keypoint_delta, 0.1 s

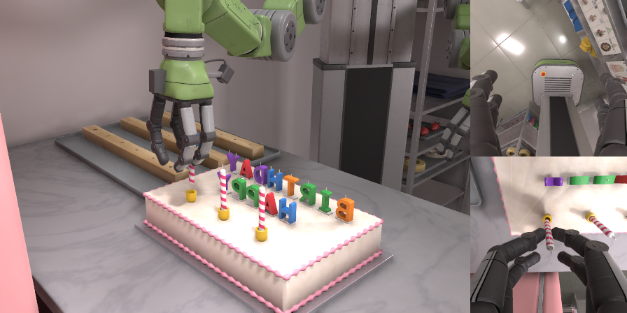R -85 267 689, -6 100 -6, 66 0 -75, 4, tips 18 -10 146, 18 10 147, -18 20 147, -18 -20 147. L 509 365 958, 0 100 0, -100 0 -9, 126, tips 18 74 147, 18 -74 147, -18 -74 147, -18 74 147. Base. Camera 414, 0 36 93, 100 1 0

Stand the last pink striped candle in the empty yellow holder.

R496504503507500490501498497t500504498i500493498m500500500r500500500 L500500500500500500500500500 B500500500
